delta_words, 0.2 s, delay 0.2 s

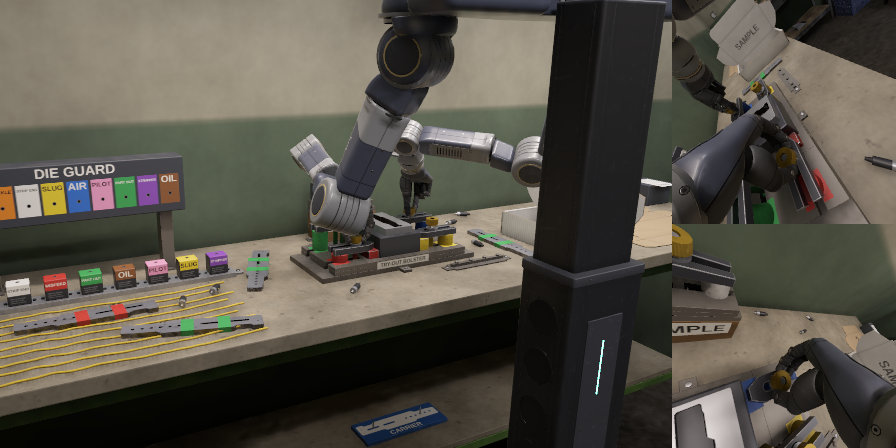R 201 409 1612, -1 100 0, 35 0 94, 23, tips 14 28 124, 25 66 125, 6 66 125, -10 41 57, -22 41 51. L 50 430 1415, 0 100 0, -91 0 -41, 22, tips 17 -27 124, 24 -64 125, 6 -65 125, -10 -42 56, -22 -41 51. Base. Camera 518, 0 27 96, 100 -1 0

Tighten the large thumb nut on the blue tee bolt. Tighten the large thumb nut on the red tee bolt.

R left 1 up 1 away 1 cw 48 close 15t505521494i498489496m500491497r500502499l501499501 L left 1 up 1 away 2 cw 51 close 15t499481494i499508497m499511496r500500500l500500500 B500500500
